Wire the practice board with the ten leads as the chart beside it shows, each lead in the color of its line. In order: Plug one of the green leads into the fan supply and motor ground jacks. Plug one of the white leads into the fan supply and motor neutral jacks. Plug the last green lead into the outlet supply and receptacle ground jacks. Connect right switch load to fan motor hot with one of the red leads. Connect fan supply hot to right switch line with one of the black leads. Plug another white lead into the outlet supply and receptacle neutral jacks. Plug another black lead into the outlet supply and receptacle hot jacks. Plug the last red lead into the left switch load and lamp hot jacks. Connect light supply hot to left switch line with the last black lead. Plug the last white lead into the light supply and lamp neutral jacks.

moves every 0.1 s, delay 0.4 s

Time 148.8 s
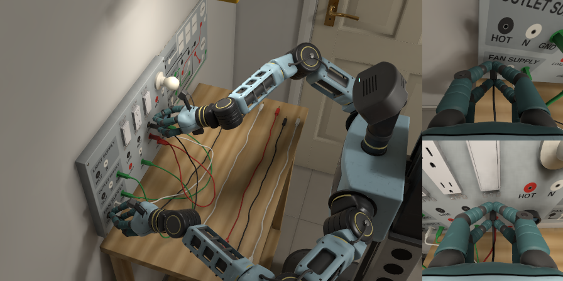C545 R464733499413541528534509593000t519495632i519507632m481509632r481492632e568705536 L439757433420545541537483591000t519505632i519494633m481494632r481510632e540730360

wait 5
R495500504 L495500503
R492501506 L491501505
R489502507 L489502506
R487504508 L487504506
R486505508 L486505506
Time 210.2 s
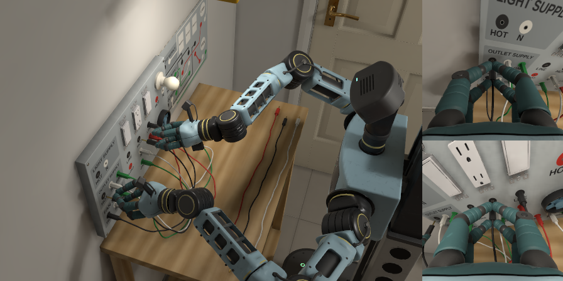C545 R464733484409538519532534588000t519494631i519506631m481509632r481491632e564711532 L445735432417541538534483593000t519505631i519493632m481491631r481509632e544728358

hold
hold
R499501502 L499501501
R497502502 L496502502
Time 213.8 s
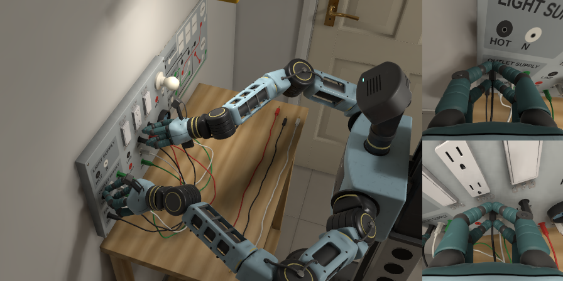C545 R457733486409538518532534588000t519494631i519506631m481508631r481491631e561716528 L438736434417541538534483593000t519505631i519493632m481491631r481508630e538723365

R504498500t500495500i500505499m500502499r500498499 L504499499t500506500i500497499m500498500r500503500
R506498500t500491500i500509500m500507500r500494500 L506499499t500510500i500492500m500494500r500507500
R509498500t500491500i500509500m500508500r500493500 L509498498t500509500i500491500m500493500r500508500
R522498501m500507500r500493500e507488510 L520497495i500493500m500493500r500507500
R535498504500501500500m500503500r500497500 L531496493500499500500t500503500m500497500r500503500
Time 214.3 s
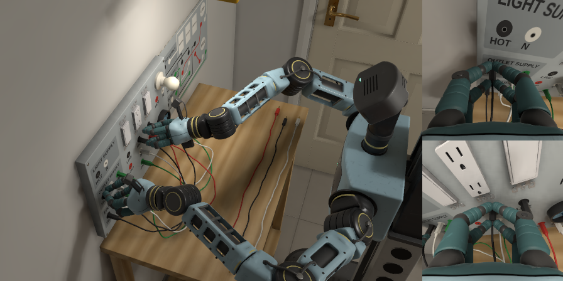C545 R457733486409538518532534588000t519493631i519507631m481509631r481490631e562714530 L438736434417541538534483593000t519507631i519493631m481490631r481509631e539725363

R549501513500507498500 L541498493500494499500
R556505524500513496500 L545501495499488498500
R559510535501519494500 L545506498499481497500e508501494
R559514542501523493500t500498500i500502500m500502500r500498500 L543509500499477496500t500502500i500498500m500499500r500502500e502493500
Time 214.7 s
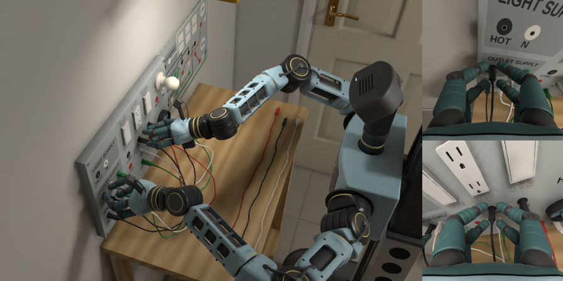C545 R460733486409538519532534588015t519484631i519515631m481516631r481484631e564711533 L441736433417541538533483593014t519515631i519485631m481484631r481516631e542727360

R559517546501526492500 L542512502499475496500
R558518547501527492500 L541514503499474496500
R557520549500527492500 L540515503499474497500m500499500
R556521549500527492500 L539517504498474496500
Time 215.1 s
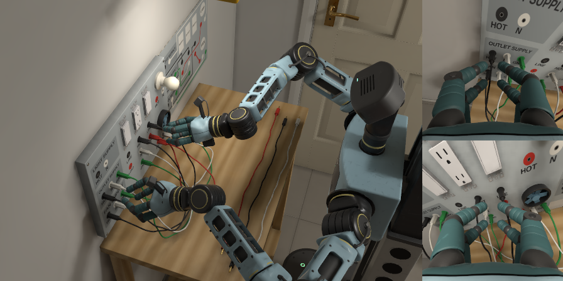C545 R477735493414541530544533583016t519484631i519516631m481516631r481484631e569705540 L454737431414543527521483596016t519516631i519484631m481483631r481516631e546729356

R556521550500527492500e515488512 L539519505498474496500
R555522550500527491500e521478506 L539520506498474496500
R555523550500526491500e526473502 L539521505498474496500
R555523550500526491500e526474501 L539522505498474496500e478470542
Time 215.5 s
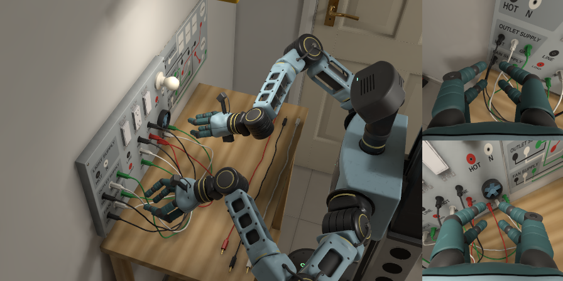C545 R497742510430547554570528566020t519482631i519518631m481518631r481482631e572703546 L468742431412547500491483598020t519518631i519482631m481482631r481518631e543724360

R555524551500527492500e524480504 L538523506498474496500
R555525552500527492500e519489511 L538523506497474495500
R555526552500527492500 L538525507497474495500e481478551
R554526551499527492500 L538526507497474495500e485476553
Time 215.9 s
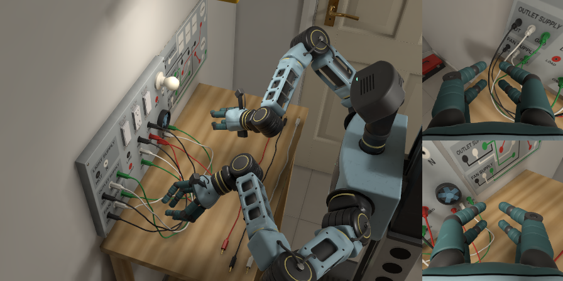C545 R514749525451552570587522545020t519482631i519518631m481518631r481482631e579696548 L479749432417550476464485592020t519518631i519482631m481482631r481518631e537715370

R554527550499527492500 L538527506498474495500e491474555
R554528550499527492500 L539527506498474495500e495475556
R553529549500526492500 L538528505498474495500e499478557
R552529547500526492500 L537529505498474495500e500483555
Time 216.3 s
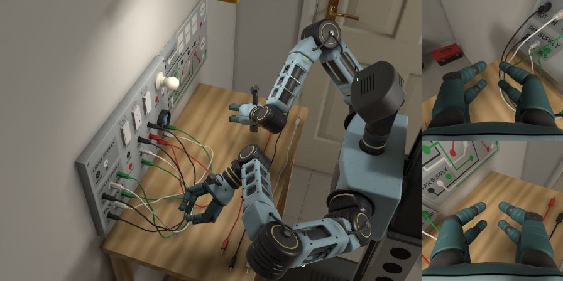C545 R529756539472555579596516523020t519482631i519518631m481518631r481482631e585694553 L489755433427553456443489582020t519518631i519482631m481482631r481518631e531708385

R547528543500525493500 L534529505498475495500e500489551
R542527539500524493500 L530528504498476496500e497499543
R534526533500520495500 L524526504499481496500
R527524527500515496500 L518525503499485497500
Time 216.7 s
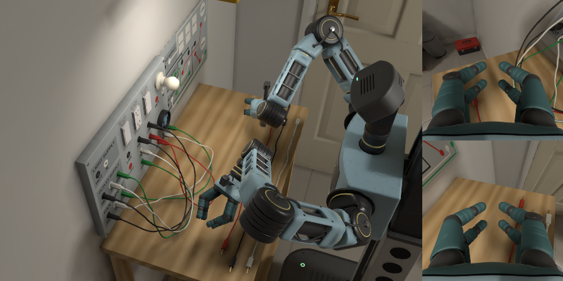C545 R548766557502557582599507492020t519482631i519518631m481518631r481482631e589697562 L502765435447555436421495561020t519518631i519482631m481482631r481518631e530701402

R518517517 L512518502
R510510509
R504504503500502499500
hold
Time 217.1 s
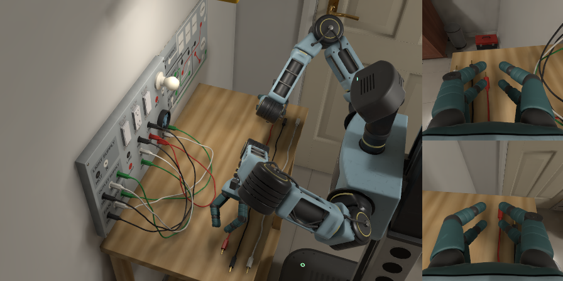C545 R559773567522556580596502472020t519482631i519518631m481518631r481482631e592702569 L510773436463555426410499544020t519518631i519482631m481482631r481518631e529701413

hold
hold
hold
hold
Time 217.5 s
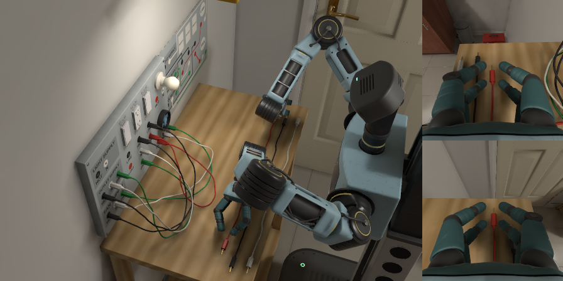C545 R562777570528556578594500467020t519482631i519518631m481518631r481482631e592703570 L512777436468555423408500539020t519518631i519482631m481482631r481518631e528703415

L500500498
hold
hold
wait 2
R501502498504498499500 L500502499496500502500
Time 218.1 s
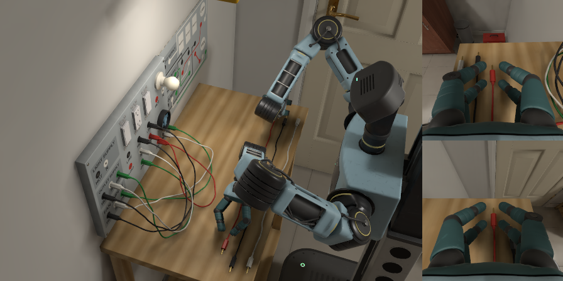C545 R562777570528556578594500466020t519482631i519518631m481518631r481482631e592704570 L512777436468556423408500539020t519518631i519482631m481482631r481518631e528703415

R501504497508496498500t500501500m500499500r500501500 L500505498492500503500t500497500i500503500m500503500r500496500
R501508496511494497500t500503499i500495498m500494498r500506498 L500509498490500504500t500496499i500505499m500505499r500495499e498506526
R500510495511494497500t500503500i500497500m500497500r500503500 L499511498490500505500t500497500i500503500m500503500r500497500e500505529
R501512496510495497500i500496499m500495499r500505499 L500513499491500504500t500496499i500505499m500505499r500496499e501505529
R501513496508496498500i500500501m500500501r500500501 L500514499493500503500t500500501i500500501m500500501r500500501e502505527
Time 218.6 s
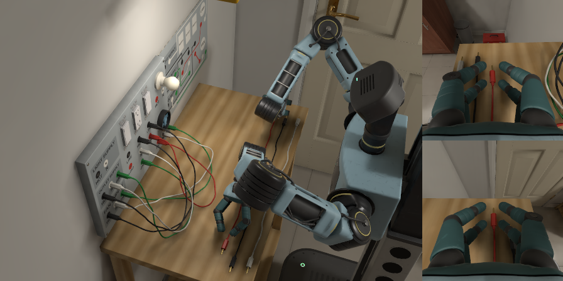C545 R562777570528555579594500467020t519482631i519518631m481518631r481482631e591704569 L512777436467554422408500539020t519518631i519482631m481482631r481518631e527703417

R501513498t500502499i500497499m500496499r500504499 L501513499495500502500t500501500i500499500m500499500
R501511498t500500501i500501501m500501501r500499501 L501510499
R503508499 L501507499m500499500
R504505498t500503501i500497501m500497501r500503501 L501505499t500495500i500505500m500505500r500494500
